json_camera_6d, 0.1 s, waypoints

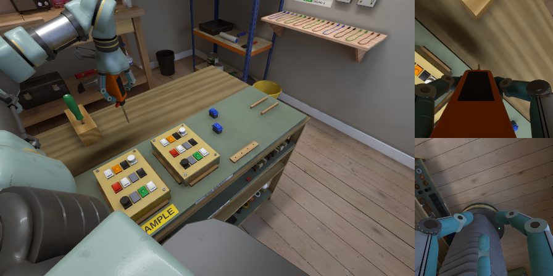R 517 255 357, 0 70 72, -14 71 -69, 38, tips 0 -27 146, 23 14 146, -23 13 147. L -285 -150 647, -12 64 76, -43 -72 54, 33, tips 0 20 142, 24 -25 145, -12 14 135. Base. Head 36 46. Camera 582, 0 -69 -72
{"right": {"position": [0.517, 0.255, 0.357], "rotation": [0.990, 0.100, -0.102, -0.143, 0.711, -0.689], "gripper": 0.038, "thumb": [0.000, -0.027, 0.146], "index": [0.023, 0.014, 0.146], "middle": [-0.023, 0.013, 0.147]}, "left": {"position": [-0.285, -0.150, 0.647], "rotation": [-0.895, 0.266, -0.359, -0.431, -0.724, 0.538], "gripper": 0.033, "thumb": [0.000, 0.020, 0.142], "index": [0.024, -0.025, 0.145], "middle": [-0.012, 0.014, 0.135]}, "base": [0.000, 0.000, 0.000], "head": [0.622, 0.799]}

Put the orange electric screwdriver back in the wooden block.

{"right": {"position": [0.518, 0.255, 0.357], "rotation": [0.990, 0.099, -0.104, -0.144, 0.710, -0.689], "gripper": 0.038, "thumb": [0.000, -0.027, 0.146], "index": [0.024, 0.014, 0.146], "middle": [-0.023, 0.013, 0.146]}, "left": {"position": [-0.330, -0.170, 0.665], "rotation": [-0.933, 0.189, -0.308, -0.336, -0.764, 0.550], "gripper": 0.018, "thumb": [-0.001, 0.008, 0.136], "index": [-0.007, 0.004, 0.125], "middle": [0.006, 0.003, 0.129]}, "base": [0.000, 0.000, 0.001], "head": [0.611, 0.802]}
